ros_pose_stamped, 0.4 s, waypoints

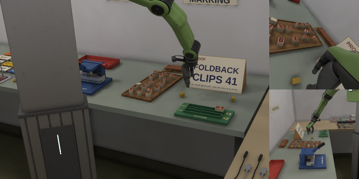R 116 -618 69, -6 -3 -100, 99 -16 -5, 16, tips 15 25 124, 15 69 125, 7 44 75, -10 41 66. Base. Camera -1525 -91 813, 90 -15 -41, -19 -98 -6
pose: {position: {x: 0.1162, y: -0.6177, z: 0.0694}, orientation: {x: -0.759, y: -0.650, z: 0.032, w: 0.007}}
gripper: {position: 0.0165}
thumb: {thumb_x: 0.0148, thumb_y: 0.0248, thumb_z: 0.1240}
index: {index_x: 0.0155, index_y: 0.0688, index_z: 0.1255}
middle: {middle_x: 0.0066, middle_y: 0.0437, middle_z: 0.0745}
ring: {ring_x: -0.0098, ring_y: 0.0405, ring_z: 0.0659}
base: {forward: 0.0000, left: 0.0000, turn_left: 0.000}

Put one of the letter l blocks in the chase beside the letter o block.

pose: {position: {x: 0.1577, y: -0.5222, z: 0.0684}, orientation: {x: -0.660, y: -0.751, z: 0.030, w: 0.001}}
gripper: {position: 0.0162}
thumb: {thumb_x: 0.0150, thumb_y: 0.0246, thumb_z: 0.1240}
index: {index_x: 0.0154, index_y: 0.0678, index_z: 0.1254}
middle: {middle_x: 0.0066, middle_y: 0.0433, middle_z: 0.0743}
ring: {ring_x: -0.0099, ring_y: 0.0405, ring_z: 0.0654}
